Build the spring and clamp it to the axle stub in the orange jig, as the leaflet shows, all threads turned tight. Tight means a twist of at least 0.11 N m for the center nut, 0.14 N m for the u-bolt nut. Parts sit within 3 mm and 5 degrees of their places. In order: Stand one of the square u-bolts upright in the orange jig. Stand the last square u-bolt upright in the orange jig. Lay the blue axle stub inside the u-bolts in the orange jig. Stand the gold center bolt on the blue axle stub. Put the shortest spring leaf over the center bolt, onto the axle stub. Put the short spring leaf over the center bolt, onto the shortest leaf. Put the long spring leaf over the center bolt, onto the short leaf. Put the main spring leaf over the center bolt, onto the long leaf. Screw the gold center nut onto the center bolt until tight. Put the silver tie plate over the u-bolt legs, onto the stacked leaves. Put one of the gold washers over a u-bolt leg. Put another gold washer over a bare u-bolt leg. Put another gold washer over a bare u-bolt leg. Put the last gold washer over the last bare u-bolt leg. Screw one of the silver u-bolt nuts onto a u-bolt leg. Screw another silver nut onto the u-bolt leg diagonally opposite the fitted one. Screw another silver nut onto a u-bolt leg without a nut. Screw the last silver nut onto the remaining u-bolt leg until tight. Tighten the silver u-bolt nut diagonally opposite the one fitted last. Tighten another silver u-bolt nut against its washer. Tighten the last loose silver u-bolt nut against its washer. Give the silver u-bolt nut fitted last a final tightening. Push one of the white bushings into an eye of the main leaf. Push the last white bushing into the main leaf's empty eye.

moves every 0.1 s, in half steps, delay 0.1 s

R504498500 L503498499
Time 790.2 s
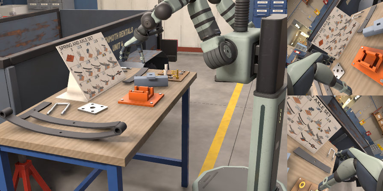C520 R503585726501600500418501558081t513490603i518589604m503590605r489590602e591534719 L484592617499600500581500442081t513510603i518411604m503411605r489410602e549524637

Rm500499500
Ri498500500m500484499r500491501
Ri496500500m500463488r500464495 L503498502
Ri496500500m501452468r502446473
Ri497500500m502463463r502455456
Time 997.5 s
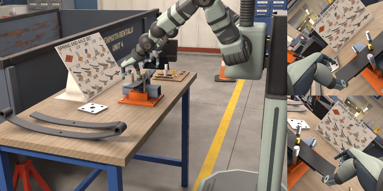C520 R503614673493598482407500537040t513504604i512575605m505537562r491534555e572536715 L480611615504599514593501464039t512496604i512426606m505464563r492466556e553523572

R501478503 L502476501
R502490501
L502496501
hold
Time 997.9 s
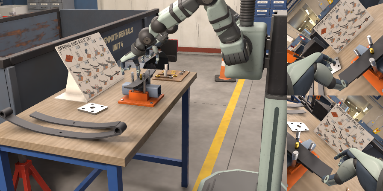C520 R503609673493598482407500537040t513504604i512575605m505537562r491534555e574534715 L480605615504599514593501464039t512496604i512426606m505464563r492466556e555521571

hold
R509504494499490502500t499501500i500499500 L499502509499508502500t500497500i500503500
R516508482500478500500t500508500i501492500m500500499 L493506519495518504500t500495500i500504500m500500499
R525516469502464501500t500502500i500498500m501500500 L487514532492530505500t501485500i501514500m500500498r500500498
R533520457502454501500t500505500i500495500m501500500 L481520540490540505500t500499500i500501500m500499500r500501500
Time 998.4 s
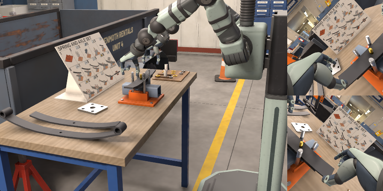C520 R504609671494598481405500532039t513504604i512574605m505537562r491534555e574535717 L479606616504599513592502460037t512495604i512427606m505464563r492466556e554522572

R538524448502446501500t500499500i500501500m500500501 L477522547489546510500m500500501
R542526446502440501500i500501500 L475524550490550512500m500500501r500500501
R544528443501438503500 L474526552490552512500
R544528443501438503500 L474526552490552512500
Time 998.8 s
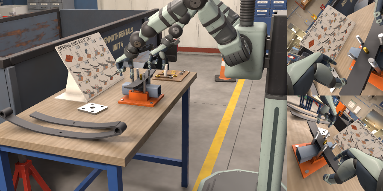C520 R511614662500598482400499498033t513508604i513570605m506537563r491534555e574537721 L474610624501600504576502435031t513491604i512430606m505463562r492467555e544526579

R544528443501438503500e482532510 L476524551493552515500
R544528443501438503500e478534505 L476524549495552516500
R542526442501438503500e476532497 L476524549495552516500
R542526442501438503500e475530487 L475526550496552514500
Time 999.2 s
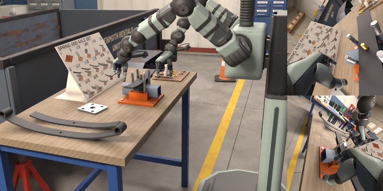C520 R521621648506599484414497449035t513507604i513572605m505537563r491534555e570543723 L467617636490599499541503409034t512493604i512429606m505464562r492466556e535533586

R542528446501440503500e474530481 L475526550499552516500
R539526447501444503500e475528477 L474526548501552517500
R535522453499450502500 L477524547502550516500
R528516463499460502500 L478524545503548514500
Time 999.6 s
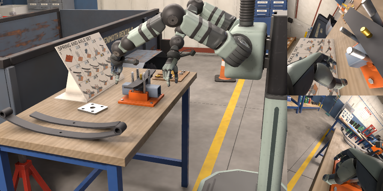C520 R530627636511599489445497417035t513507604i513572605m505537563r491534555e565548719 L460622647478598503502503400034t512493604i512429606m505464562r492466556e526544594

R521510475499472502500 L480520539503542514500
R515506484499482502500 L484516532502532511500
R510504492 L490510522503522507500
R506500499500498500500 L496506514502516504500
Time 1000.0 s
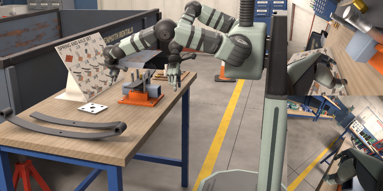C520 R534630630512599491464496407035t513507604i513572605m505537563r491534555e563551714 L456627655472595511474503404034t512493604i512429606m505464562r492466556e519559599

hold
L502498504
hold
hold
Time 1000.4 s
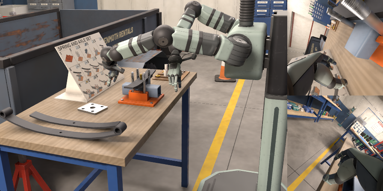C520 R534630629512599491466496406035t513507604i513572605m505537563r491534555e562551714 L454628657471595515465504407034t512493604i512429606m505464562r492466556e518564600

hold
hold
R501500503
hold
R502500501
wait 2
B501502500
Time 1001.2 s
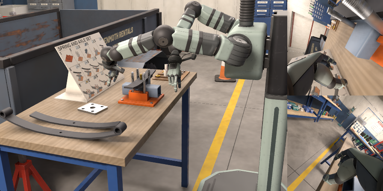C520 R534630629512599491466496406035t513507604i513572605m505537563r491534555e562551714 L454628658471595515465504406034t512493604i512429606m505464562r492466556e518564600

B504508500
B508517500
B513527500
B518535500
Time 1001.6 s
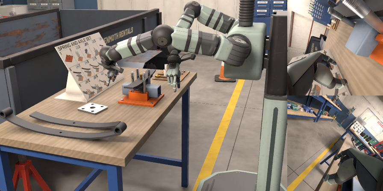C520 R533630628512599491466495406035t513507604i513572605m505537563r491534555e560551712 L453628657471595515465504406034t512493604i512429606m505464562r492466556e515564598

L499502494 B522542500
B524548501
B526554501
B529558500
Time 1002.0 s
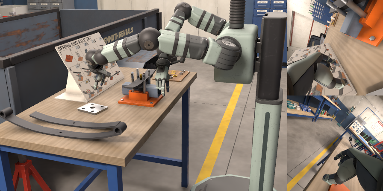C520 R520630616512599491466495406035t513507604i513572605m505537563r491534555e545551698 L439628644471595515465504406034t512493604i512429606m505464562r492466556e501564585

B531561500
B531562501
B530562501
B530561500
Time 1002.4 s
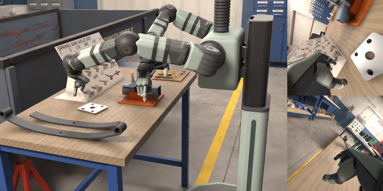C520 R496630594512599491466496406035t513507604i513572605m505537563r491534555e524551679 L416628622471595515465504406034t512493604i512429606m505464562r492466556e480564565

B529558500
B527554500
B524548500
B521542500
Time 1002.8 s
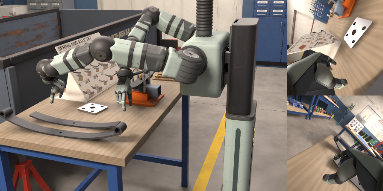C520 R476630575512599491466496406035t513507604i513572605m505537563r491534555e504551660 L396628603471595515465504406034t512493604i512429606m505464562r492466556e460564546

B517534501
B513527501
B509518500
B505509500
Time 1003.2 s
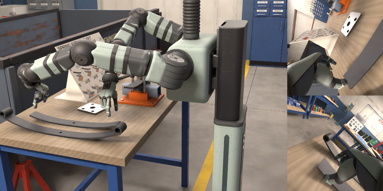C520 R464630564512599491466496406035t513507604i513572605m505537563r491534555e491551648 L384628592471595515465504406034t512493604i512429606m505464562r492466556e447564534

hold
hold
hold
hold
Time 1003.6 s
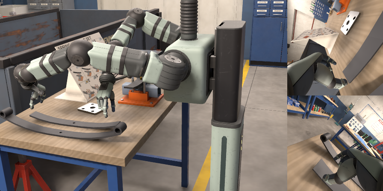C520 R462630562512599491466495406035t513507604i513572605m505537563r491534555e489551647 L381628590471595514465504406034t512493604i512429606m505464562r492466556e445564532

hold
hold
hold
hold
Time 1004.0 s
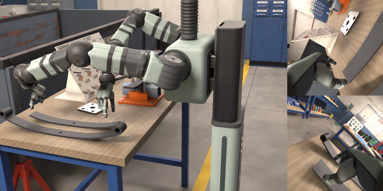C520 R461630561512599491466496406035t513507604i513572605m505537563r491534555e489551646 L381628589471595515465504406034t512493604i512429606m505464562r492466556e445564532

R504510500 L506510499
R506520499 L508522495
R506520499 L508526495
R503514499 L506518499
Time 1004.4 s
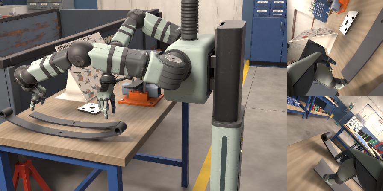C520 R462632561512599491466496406035t513507604i513572605m505537563r491534555e489552646 L382630589471595515465504406034t512493604i512429606m505464562r492466556e445565532

R503508499 L504508500
L503502502
R503500502
hold
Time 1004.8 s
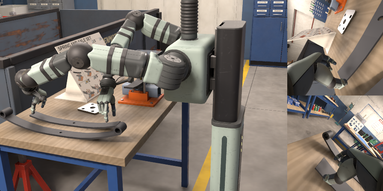C520 R462635561512599491466496406035t513507604i513572605m505537563r491534555e488554645 L382633588471595515465504406034t512493604i512429606m505464562r492466556e445566532

L504498500
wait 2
R502510501 L504508500
R502522501502500501500 L506520502
R502528501 L506528502
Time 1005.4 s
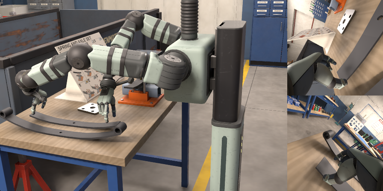C520 R462636561512599491466496406035t513507604i513572605m505537563r491534555e488554645 L382635589471595515465504406034t512493604i512429606m505464562r492466556e445567532

R502528501 L504526500499502502500
R502522501 L504520500
R503514502 L503514502
hold
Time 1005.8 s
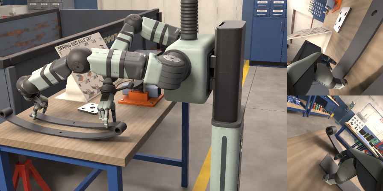C520 R462641561512599492466496406035t513507604i513572605m505537563r491534555e486557644 L382640589471595514464503407034t512493604i512429606m505464562r492466556e444570533

L504500500
R503498499
hold
Rt500502500i500498500 Lt500497500i500501500
Rt500505500i500495500 Lt500494500i500504500
Ri500495500
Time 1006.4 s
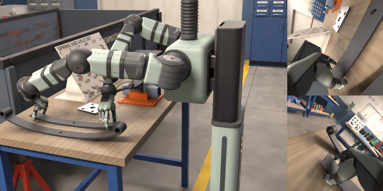C520 R462642561512599492466496406034t513507604i513571605m505537563r491534555e486558644 L382641589471595514464503407034t512493604i512429606m505464562r492466556e444571533

Rt500505500i500495500 Lt500495500i500504500
Rt500504500i500495500 Lt500496500i500505500
Rt500504500i500499500 Li501500500
Rt500505500i500495500m500500499 Lt501495499i501506499
Rt501516497i502484497m500500497r500500498 Lt501484497i502516497m500500498r500500498
Rt502525494i503474493 Lt502475493i503527493m500500497
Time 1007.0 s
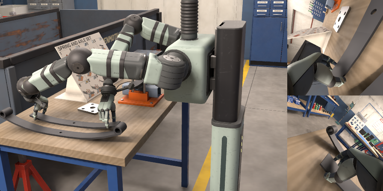C520 R462642561512599492466496406026t513513604i513566605m505537562r491534555e486558644 L382641589471595514464503407025t513486604i513433605m505464562r492466555e444571533

Rt502528493i503472492m500500497r500500497 Lt502473493i503528493r500500497
Rt502529492i503471491m500500497 Lt502472492i503529492m500500497
R502496501r500500498 L504494500m500500497r500500498
R502492501m500500497r500500498 L504492500r500500498
R502488501r500500498 L504486500m500500497r500500498
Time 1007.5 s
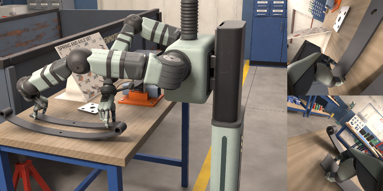C520 R462642561512599492467496406024t512514604i511564605m505537558r491534552e486558644 L382641589471595514465503407024t513486604i513435605m505463558r492466552e444571533

R502482501 L504480500
R502476501m500500498r500501498 L504474500t503471492m500500497r500500498
R503476502 L506476502t502480493i502517494r500500498
R504474500 L504474500m500499498r500500498
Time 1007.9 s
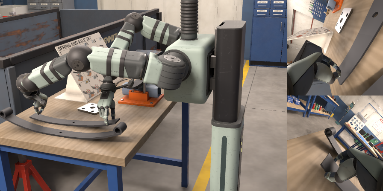C520 R462639561512599492466496406024t512514605i511564605m505537555r491534549e487556644 L382637589471595514464503407000t514465600i515457600m505463555r492466550e444568533

R503476499m500500498r500501498 L504478500t499512505i498488505m500500508r500500506
R504482500 L504486500t499508504i498491504
L504496500t499505504i499495504
Lt500498501i500501501
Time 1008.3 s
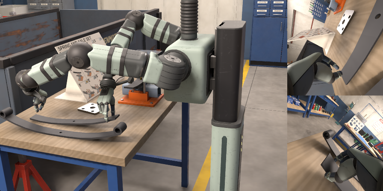C520 R462635561512599492466496406024t512514605i511564605m505537553r491535547e488553645 L382634589471595514464503407002t513471604i513448605m505464561r492466554e445566533

L504498500i501505500
Lt500495500i501506500
R502502501 L504502500t500496500
R502510501 L504512500i500506499
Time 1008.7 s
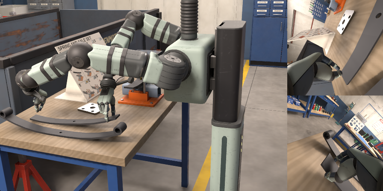C520 R462635561512599492467496406024t512514605i511564605m505537553r491535547e488553645 L382634588471595514464503407000t513467604i514453606m505463562r492466555e445566533

R501516503 L503518502t500497500i500505499
R501518503 L503520502t501488495i502514494m500500499r500500499
R501516503 L503516502t502480491i504521490m500500497r500500497
R502514501 L504514500t501488495i502513495
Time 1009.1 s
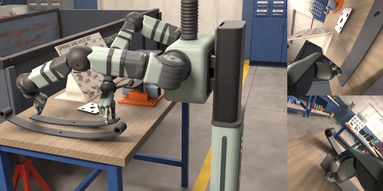C520 R462639561512599492467496406024t512514605i511564605m505537553r491535547e487555644 L382637589471595514465503407000t513465605i514457605m505463562r492466555e444568533

R502508501 L504510500t501497499i501503499m500500497
R502502501 Lt501498499m500500497r500500498
Lt501491497i502510496r500500498
Lt503481491i504521490m500500498r500500498
R503502502t503526493i505474493m500501499r500501500 Lt504473486i505527484m500500498r500500498
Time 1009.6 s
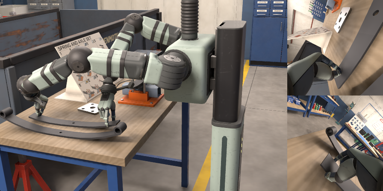C520 R462641561512599492467496406024t512514604i511564605m505537553r491535547e486557644 L382640589471594515465503407000t512465604i514457605m505463557r492466552e444570533

Rt501512498i502488498 Lt504481491i504519490m500500499r500500499
Rt500499500i499500500m500499500r500499500 Lt504505500i500495500m500500502r500500502
Ri498501500m500499501r500499500 Lt503529504i497470504r500500505
Lt502537504i496462505
